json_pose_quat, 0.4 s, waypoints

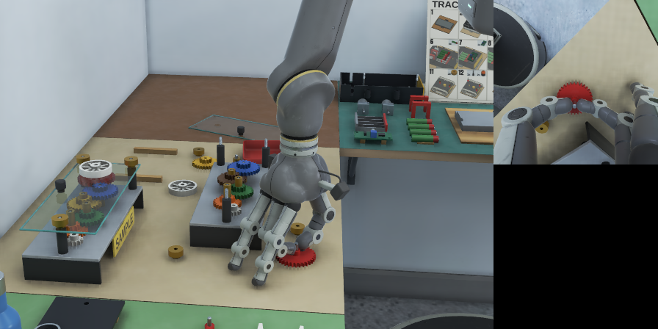R 451 372 16, 0 1 -100, 69 72 0, 6, tips 0 -18 158, 30 103 173, 0 12 160, -30 103 173. Base. Camera 400 1452 603, 11 -92 -37, -99 -13 1
{"arm": {"position": [0.451, 0.372, 0.016], "rotation": [0.002, -0.373, -0.928, -0.002], "gripper": 0.006, "thumb": [0.000, -0.018, 0.158], "index": [0.030, 0.103, 0.173], "middle": [0.000, 0.012, 0.160], "ring": [-0.030, 0.103, 0.173]}, "base": [0.000, 0.000, 0.000]}

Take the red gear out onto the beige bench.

{"arm": {"position": [0.451, 0.373, 0.041], "rotation": [0.000, -0.375, -0.927, 0.000], "gripper": 0.019, "thumb": [0.000, -0.026, 0.158], "index": [0.030, 0.107, 0.169], "middle": [0.000, 0.021, 0.160], "ring": [-0.030, 0.107, 0.169]}}
